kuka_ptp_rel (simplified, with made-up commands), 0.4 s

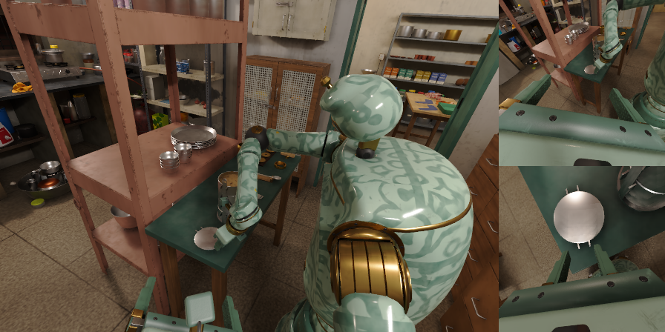R joints 101 3 -113 108 -149 103 103, 430 0 53, 38 -16 -91, -40 -91 -1, 45. L joints -7 54 62 126 -87 106 -90, 337 353 339, 45 -80 -39, -87 -31 -38, 110. Torso joints 265. Base. Camera 212 531 689, 23 -83 -50, -95 -30 6

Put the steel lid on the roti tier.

R: PTP_REL {A1 -1.00, A2 -0.40, A3 -4.10, A4 -2.05, A5 0.34, A6 -5.24, A7 2.97}
